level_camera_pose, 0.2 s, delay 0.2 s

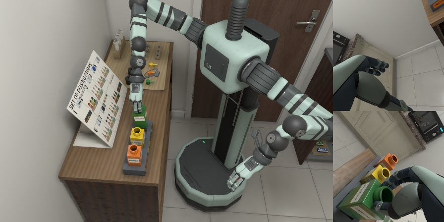R -121 877 850, 0 100 1, -11 1 -99, 29, tips 13 18 104, 20 58 105, 5 61 106, -9 36 47. L 265 875 490, -1 100 0, 87 1 50, 81, tips 13 10 103, 18 -89 104, 3 -89 105, -11 -90 102. Base. Camera 1067, 0 73 69, 100 0 0
R470719462500600501489501401029t500500500i500500500m500500500r500500500 L566719372499600500587501550081t500500500i500500500m500500500r500500500 B500500500

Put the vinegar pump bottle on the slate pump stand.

R470722462499600501488501401014t501524492i499490497m500486496 L566719373499600499587501550081
